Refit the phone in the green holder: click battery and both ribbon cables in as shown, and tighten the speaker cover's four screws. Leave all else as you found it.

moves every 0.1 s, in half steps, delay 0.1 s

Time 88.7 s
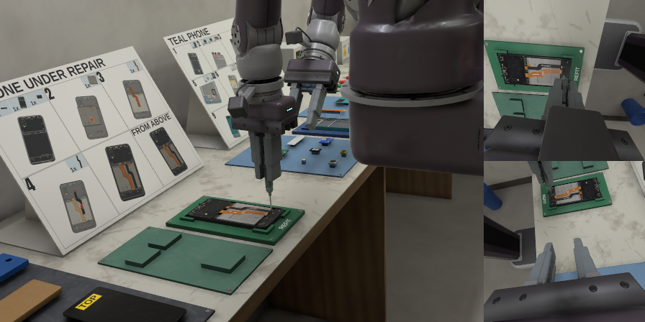C520 R520579511468574442412500548032e551471524 L502587469500600500587500451012e514466442

L499498493502392501500
L499498491501392498500
L499498491501392498500
L497498492500390500500
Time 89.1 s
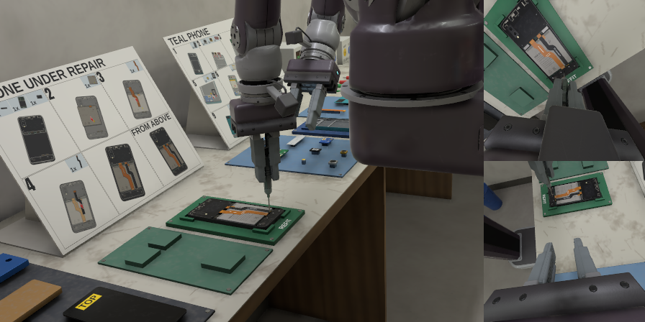C520 R520579511468574442412500548032e551471524 L502587468500600500595500532012e514466441

L498498495500392500500
L498498495500390500500
L498500495500390500500
L500500496502390501500
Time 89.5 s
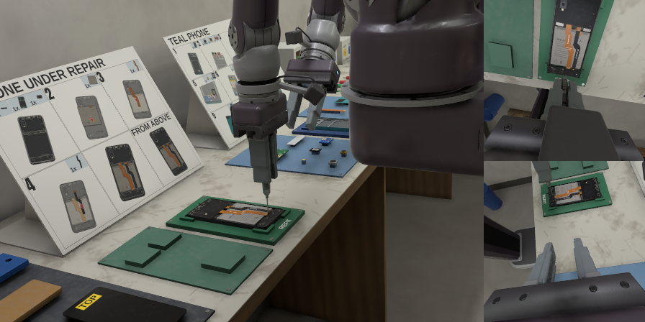C520 R520579511468574442412500548032e551471524 L501586467500600499539501592012e513465440

L500498496502392501500
L500498496501392498500
L499498497501392498500
L499498497500392500500
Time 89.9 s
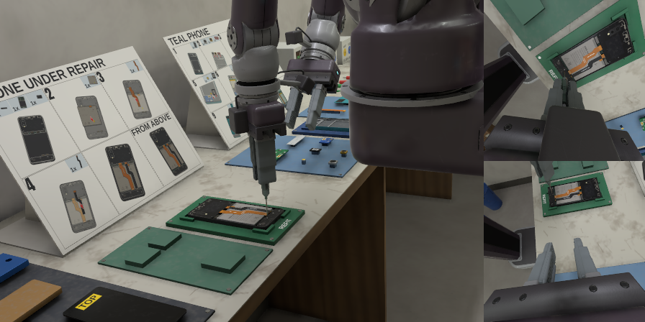C520 R520579511468574442412500548032e551471524 L501587467500600500457501591012e513466440

L499498497500390500500
L501498498502390501500
L501498498502400501500
L499500497500440500500
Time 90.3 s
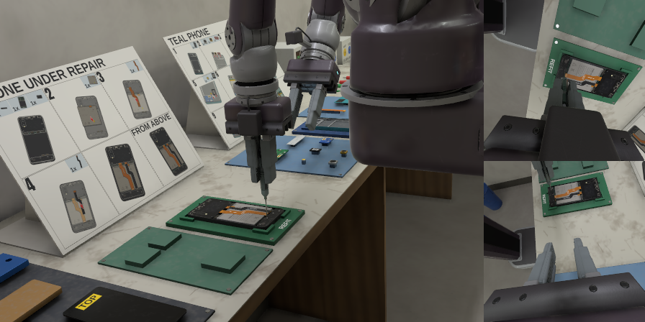C520 R520579511468574442412500548032e551471524 L501587467500600500404500528012e512465440

L499500497500478500500
hold
hold
L502500496
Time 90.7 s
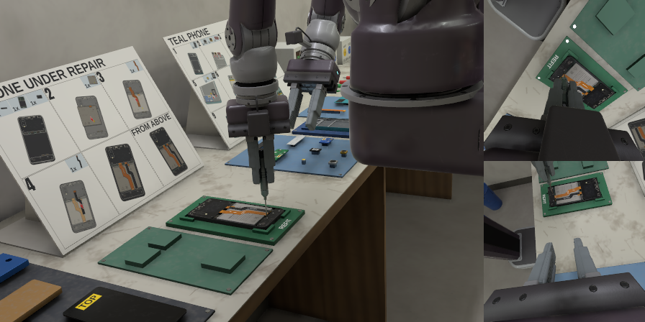C520 R520579511468574442412500548032e551471524 L500587467500600500400500501012e512466440

L502502496
L502504496
L501504498
hold
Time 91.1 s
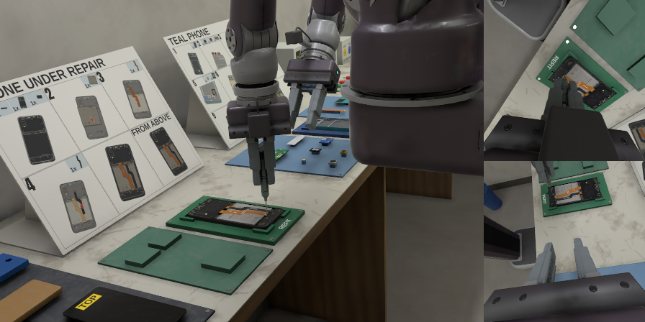C520 R520579511468575442412500548032e551471524 L501587467500600500400500501012e512466440

L501504498500500500500
hold
hold
L502502496500550500500
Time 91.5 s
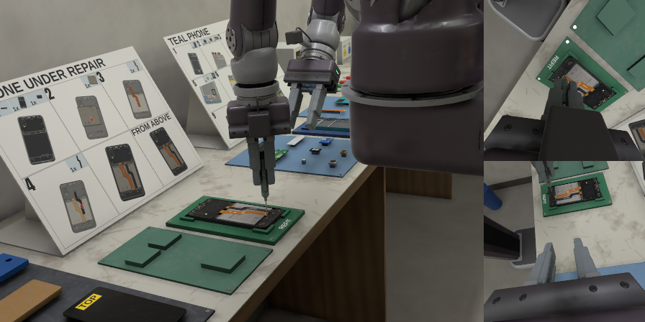C520 R520579511468575442412500548032e551471524 L501587467500600500400500501012e512466440

L502502496500600500500
L502502496500616500500
L502502496500616500500
L502502496500618500500
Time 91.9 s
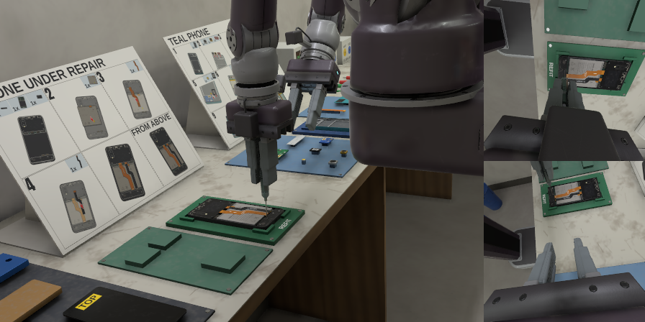C520 R520579511468575442412500548032e551471524 L501587467500600499424500565012e512466440

L502502496500620500500
L502502496500618500500
L502502496500618500500
L502502496500618500500
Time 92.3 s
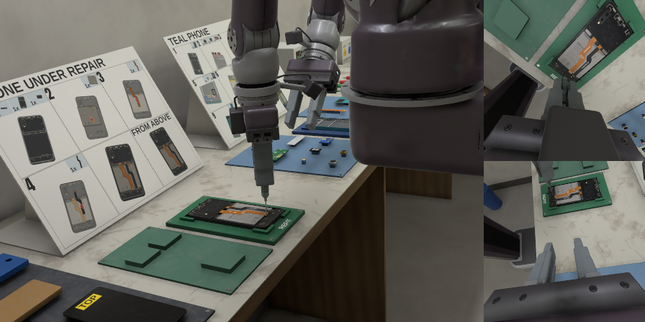C520 R520579511468575442412500548032e551471524 L501587467499600500515500599012e513466440

L502502496500618500500
L502502496498616499500
L500502496498618499500
L500502496500618500500
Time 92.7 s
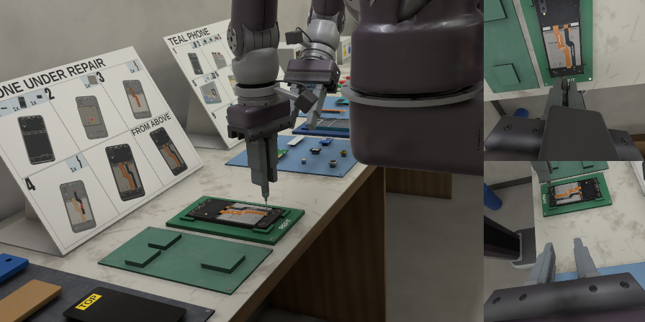C520 R520579511468574442412500548032e551471524 L501587466500600500581500559012e512466440

L500502496500616500500
L500502496499618502500
L500502496499618502500
L501502498500618500500
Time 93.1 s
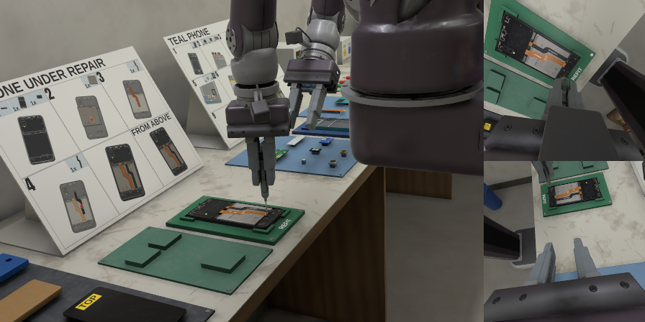C520 R520579511468575442412500548032e551471524 L501587466500600500596500473012e512466440

L501502498500618500500
L501502498500618500500
L501502498500618500500
L502502496500618500500
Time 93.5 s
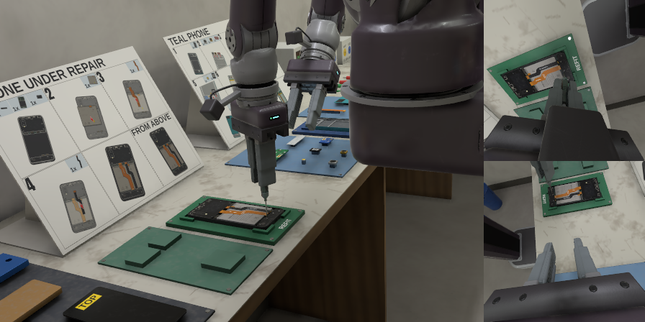C520 R520579511468575442412500548032e551471524 L500587467500600500539500408012e512466440

L502502496500618500500
L502502496500618500500
L502502496500610500500
L502502496500568500500
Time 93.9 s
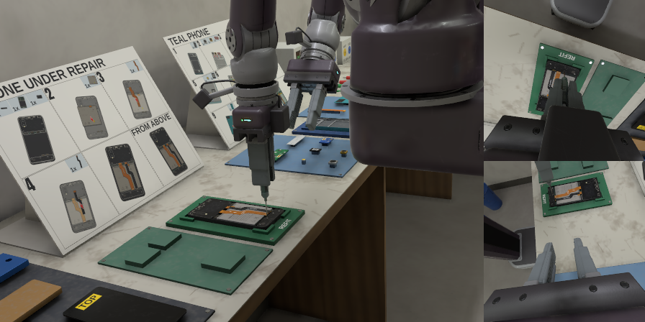C520 R520579511468574442412500548032e551471524 L500587467500600500453500412012e512466440

hold
L500502496500504500500
hold
L501502498
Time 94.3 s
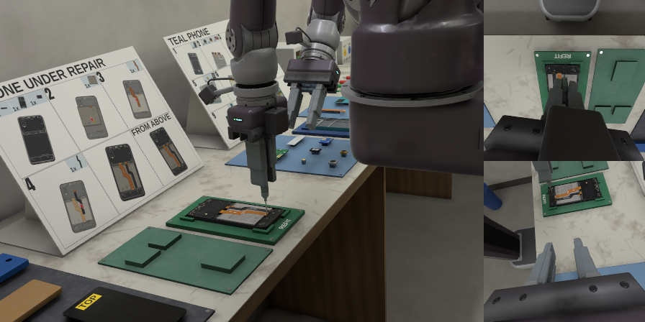C520 R520579511468575442412500548032e551471524 L500587467500600500437500423012e512466440

hold
hold
hold
L502498496
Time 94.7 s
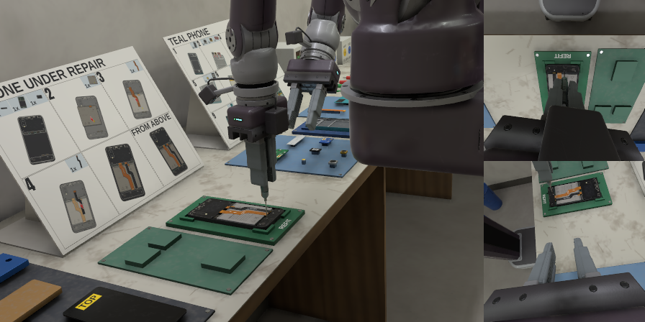C520 R520579511468575442412500548032e551471524 L500587467500600500437500423012e512466440

L501494498500492500500
L499494497500450500500
L499496497500408500500
L502498496500390500500
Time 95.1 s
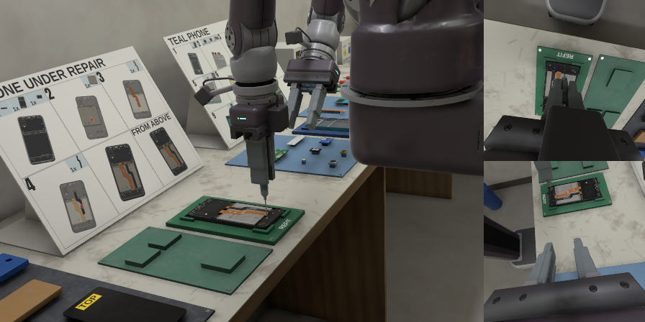C520 R520579511468574442412500548032e551471524 L500587467500600500459500409012e512466440

L502498496500384500500
L502498496500384500500
L502500496500382500500
L502500496500384500500
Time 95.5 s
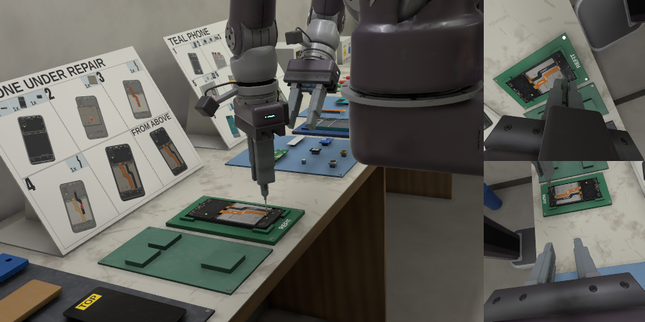C520 R520579511468574442412500548032e551471524 L500587466500600500555500416012e512465440

L502498496502384501500
L501498498502384501500
L501498498501384498500
L501498498501384498500
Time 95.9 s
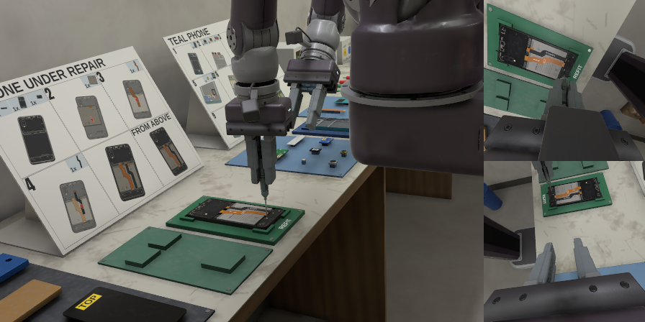C520 R520579511468574442412500548032e551471524 L501587466500600500598500480012e513465440

L501498498500384500500
L503500497500384500500
L503500499500384500500
L501498498500384500500
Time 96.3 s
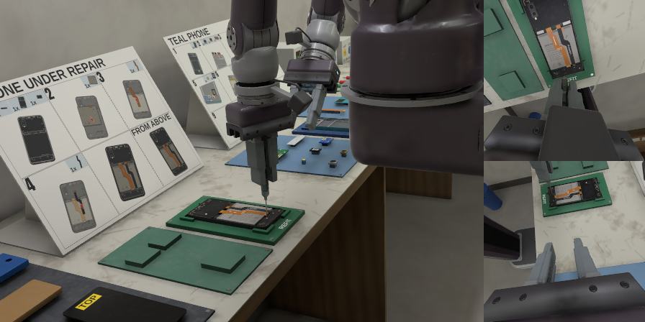C520 R520579511468575442412500548032e551471524 L501587466500600499569501572012e513466440

L501498498502384501500
L501498498502384501500
L501498498503384499500
L501498498501384498500
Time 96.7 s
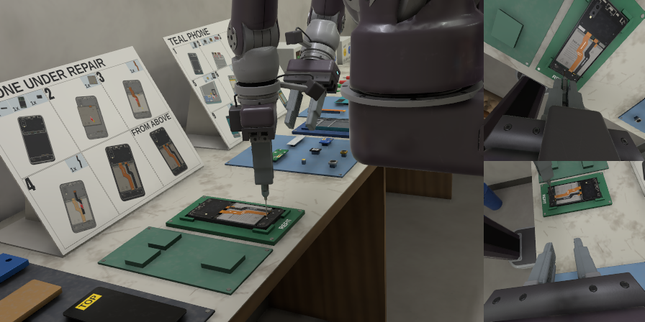C520 R520579511468575442412500548032e551471524 L501587467500600500498500600012e513466440

L501498498500384500500
L501498498500384500500
L499498497502384501500
L499498497502384501500
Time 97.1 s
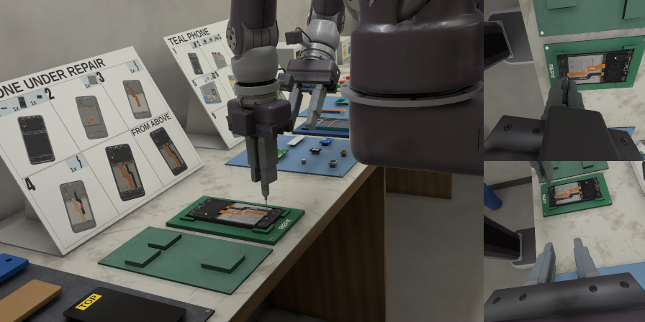C520 R520579511468574442412500548032e551471524 L501587467500600500415500552012e513466440

L499500497500392500500
L501500498500432500500
L501502498500478500500
L502504496
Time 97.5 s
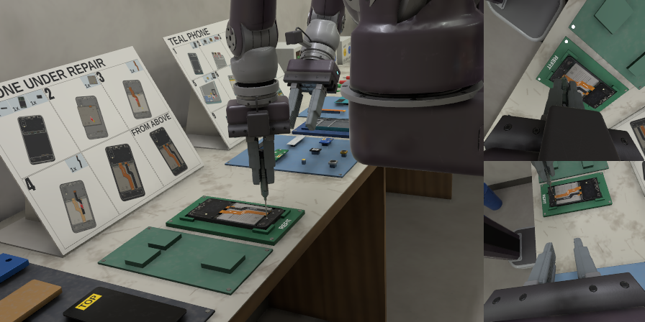C520 R520579511468575442412500548032e551471524 L501587467500600500400500503012e512466440

L502504496
hold
hold
L501504498500500500500
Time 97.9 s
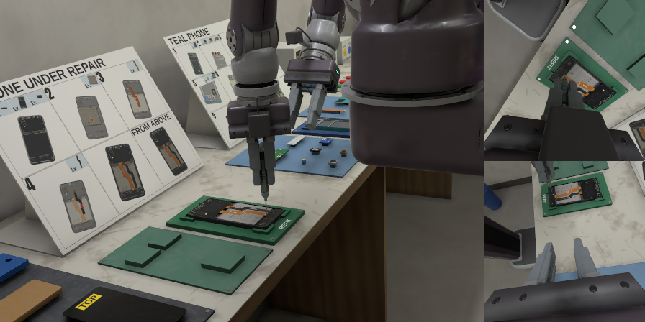C520 R520579511468575442412500548032e551471524 L501587467500600500400500502012e512466440

hold
hold
L502504496500550500500
L502504496500600500500
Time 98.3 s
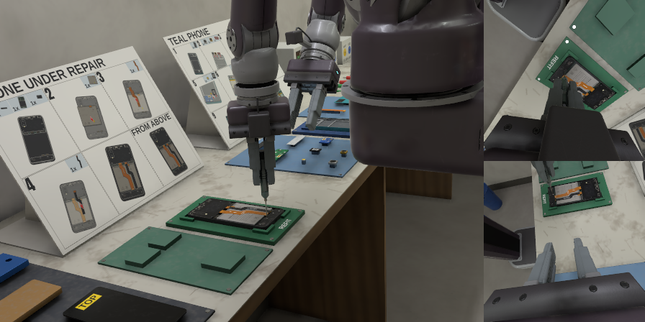C520 R520579511468575442412500548032e551471524 L501587467500600499400500507012e512466440

L502504496500618500500
L502504496500618500500
L502504496500620500500
L502504496500618500500
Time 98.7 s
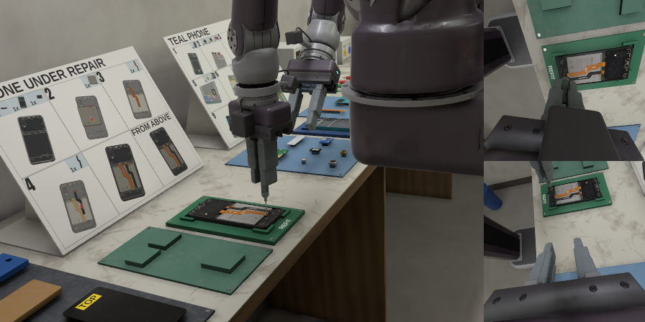C520 R520579511468575442412500548032e551471524 L501587467499600500442500581012e513466440

L502504496498618499500
L502504496498618499500
L502504494500620500500
L502504494500620500500
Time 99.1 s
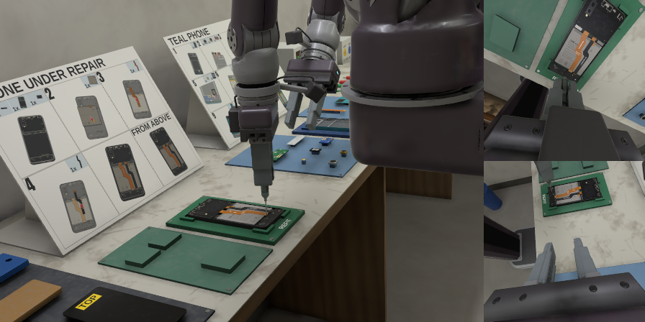C520 R520579511468574442412500548032e551471524 L501587467499600500527500596012e513466440

L502504496498618499500
L502504496498620499500
L501504494500620500500
L501504494500618500500
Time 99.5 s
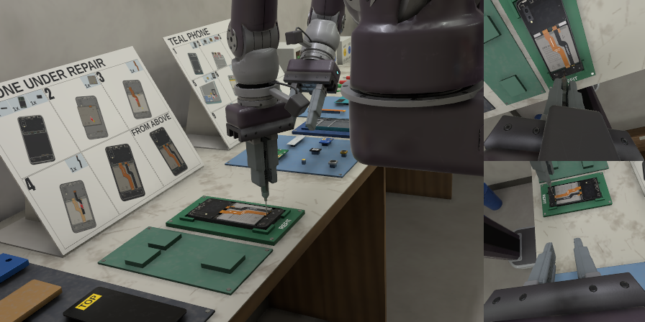C520 R520579511468574442412500548032e551471524 L501587467500600500593500538012e512466440

L500504496497618501500
L502504496497618501500
L500504496500618500500
L500504496500620500500
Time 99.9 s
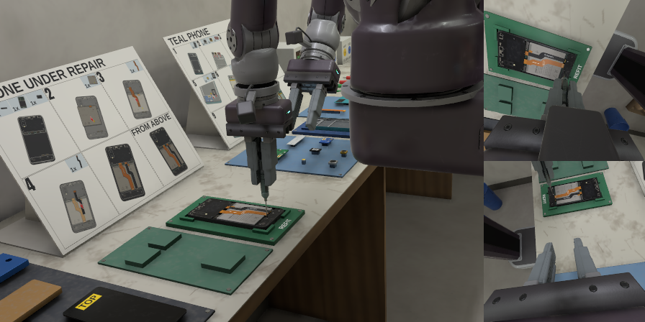C520 R520579511468574442412500548032e551471524 L501587467500600500588500452012e512466440

L500504496500618500500
L502504496499618502500
L502504496499618502500
L502504496500620500500
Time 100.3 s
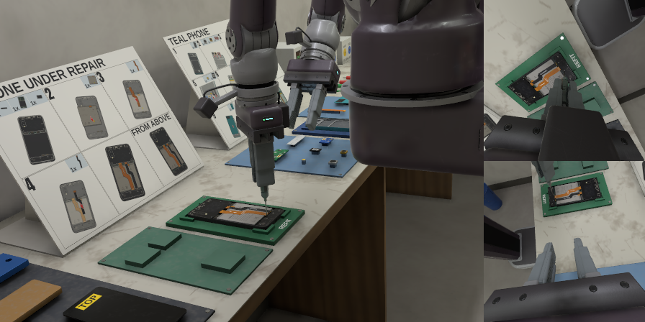C520 R520579511468575442412500548032e551471524 L500587467500600500517500402012e512466440

L502504496500620500500
L502504496500612500500
L502504496500570500500
L502504496500524500500
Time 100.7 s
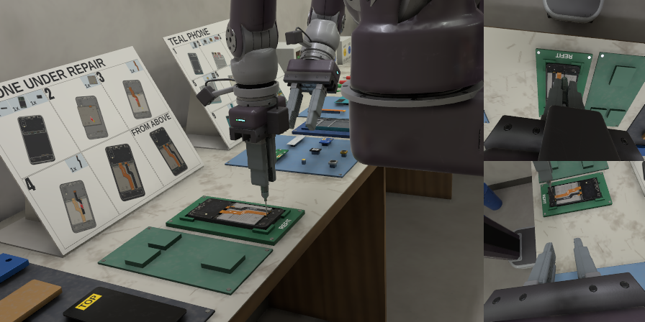C520 R520579511468575442412500548032e551471524 L500587467500600500439500420012e512466440

hold
hold
L500498496
L499494497500494500500
L501494498500452500500
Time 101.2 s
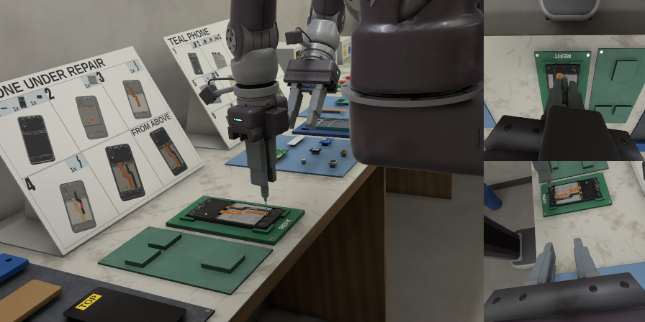C520 R520579511468574442412500548032e551471524 L500587467500600500437500423012e512466440

L502496496500406500500
L502498496500388500500
L501498498500384500500
L501498498501384498500
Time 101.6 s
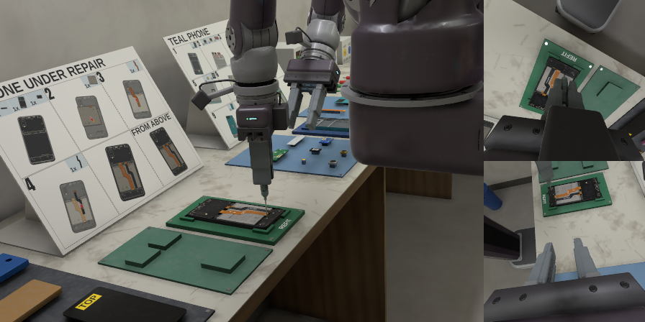C520 R520579511468575442412500548032e551471524 L500587466500600500490500401012e512465440

L502498496501384498500
L502500496500384500500
L502500496500384500500
L502498496500384500500
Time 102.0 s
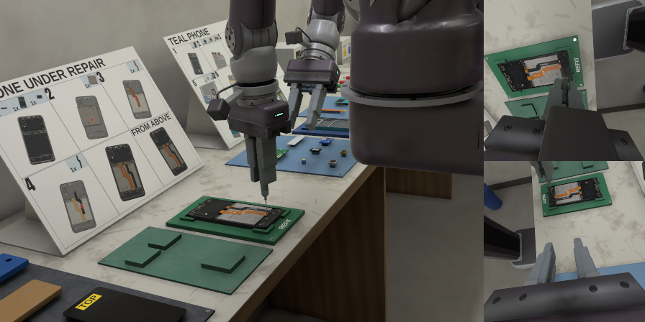C520 R520579511468575442412500548032e551471524 L501587466500600500579500439012e512465440

L501498498500384500500
L501498498500384500500
L501498498500384500500
L503498499502382501500
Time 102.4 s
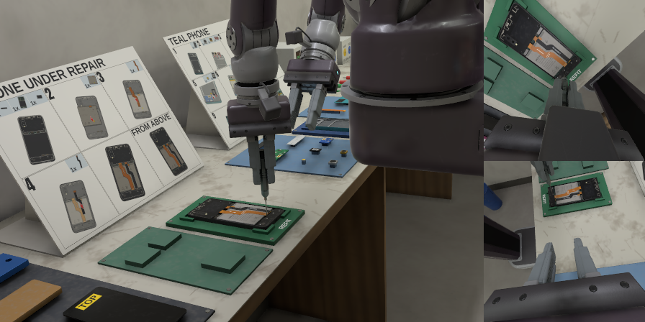C520 R520579511468574442412500548032e551471524 L501587466500600500597500523012e513465440

L503500499503382499500
L501500498501382498500
L501498498500384500500
L501498498500384500500
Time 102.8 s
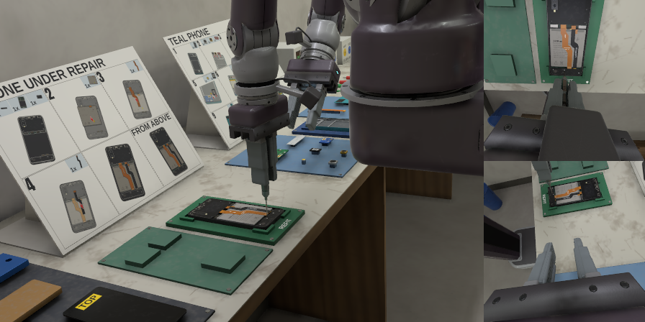C520 R520579511468575442412500548032e551471524 L501587467500600500552500585012e512466440

L501498498502384501500
L501498498502382501500
L501498498501384498500
L499498497501384498500
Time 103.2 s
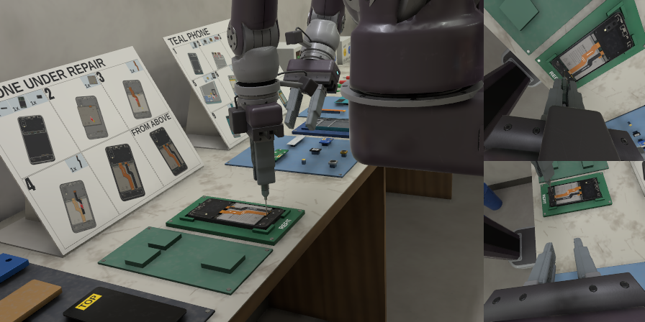C520 R520579511468574442412500548032e551471524 L501587467500600500466500594012e513465440

L499498497500384500500
L501498498500384500500
L501500498500392500500
L500500496500434500500
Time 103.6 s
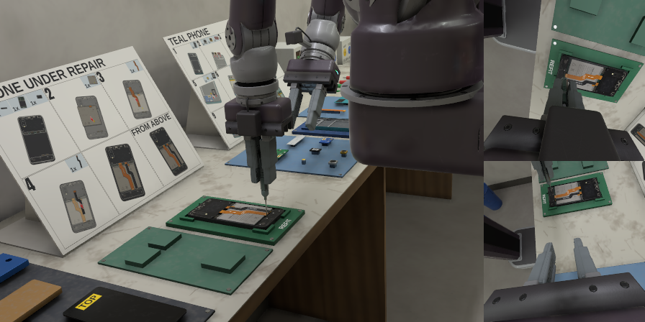C520 R520579511468575442412500548032e551471524 L501587467501600500405501532012e512466440

L500502496502478501500
L501504498
L501506498499508502500
L502504496499550502500
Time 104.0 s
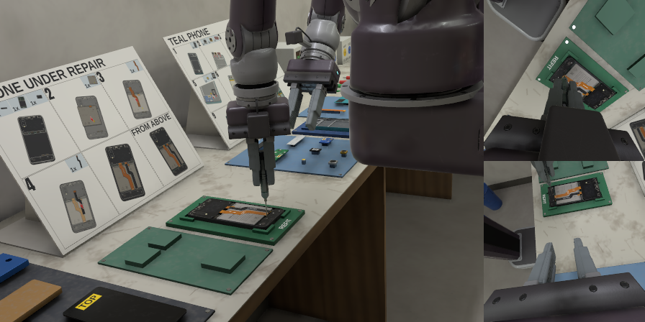C520 R520579511468575442412500548032e551471524 L500587467500600500400500504012e512466441

L502504496500594500500
L502504496498614499500
L502504496498618499500
L502504494500618500500
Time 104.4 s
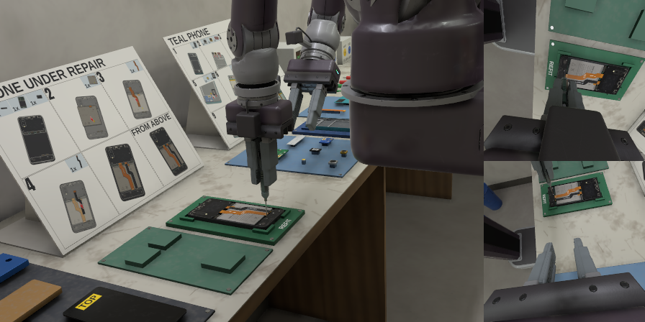C520 R520579511468574442412500548032e551471524 L501587467500600500418500558012e512466441

L502504494500620500500
L502504494500620500500
L502504496498620499500
L502504496497620501500
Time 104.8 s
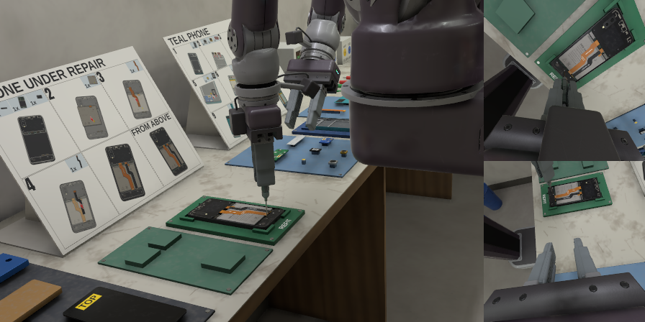C520 R520579511468575442412500548032e551471524 L501587467500600501494499600012e512466440

L502504496500620500500
L501504494500620500500
L501504494500618500500
L500504496499618502500
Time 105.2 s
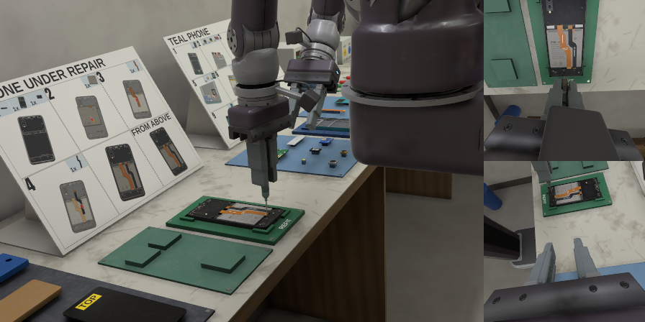C520 R520579511468575442412500548032e551471524 L501587466500600501582500558012e512466440

L500504496497620501500
L502504496498618499500
L502504496500618500500
L500504496500618500500
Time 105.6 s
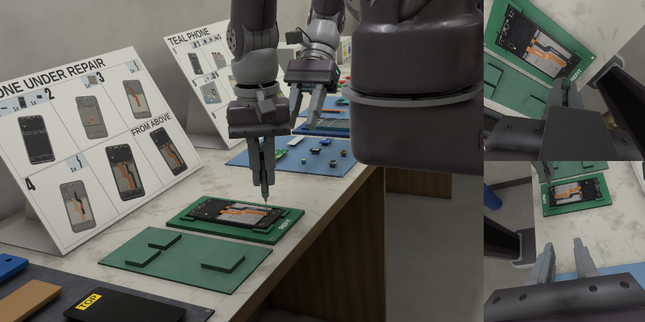C520 R520579511468574442412500548032e551471524 L501587466500600500596500472012e512466440

L500504496500620500500
L502504496499620502500
L502504496499618502500
L502504496500620500500
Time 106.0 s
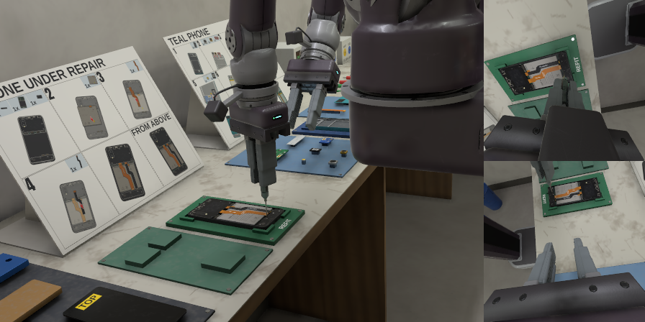C520 R520579511468575442412500548032e551471524 L500587466500600500548500412012e512466440

L500504496500618500500
L502504496500620500500
L502504496500610500500
L502504496500568500500
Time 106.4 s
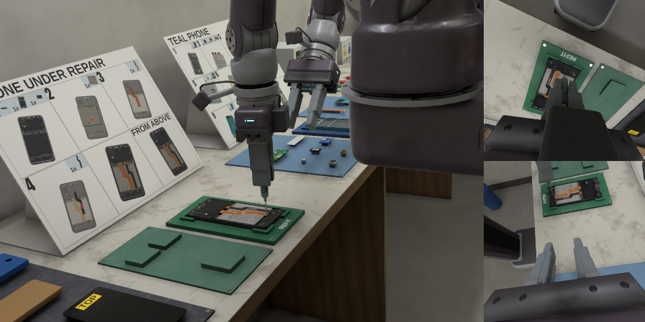C520 R520579511468575442412500548032e551471524 L500587467500600500461500408012e512466440

L502504496500526500500
hold
hold
L502498496
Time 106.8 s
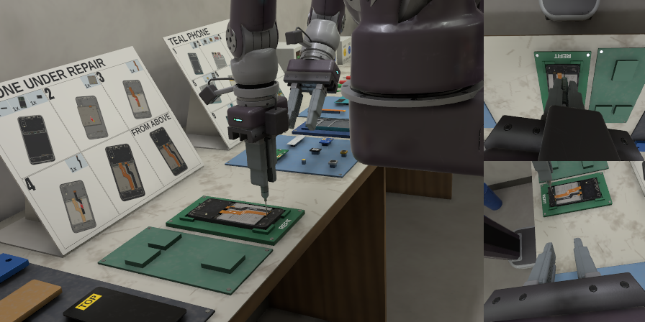C520 R520579511468575442412500548032e551471524 L500587467500600500436500424012e512466440

L501494498500494500500
L501494498500454500500
L501496498500414500500
L502498496500396500500
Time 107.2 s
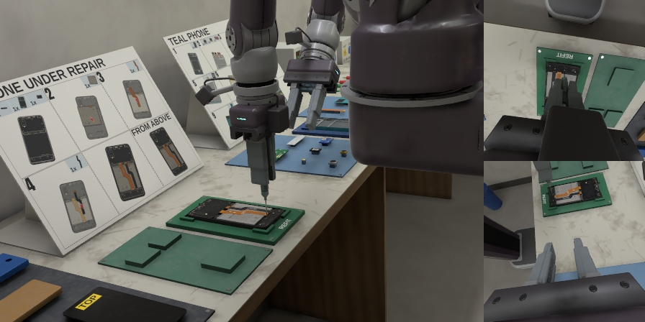C520 R520579511468575442412500548032e551471524 L500587467500600500465500406012e512465440

L500498496500392500500
L499498497500394500500
L501498498501392498500
L502498496501392498500
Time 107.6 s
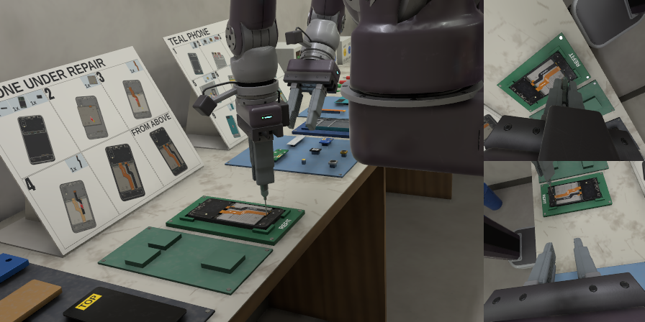C520 R520579511468575442412500548032e551471524 L500587467500600500536500407012e512465440

L502498496500394500500
L502500496500392500500
L501500498500392500500
L501498498500392500500
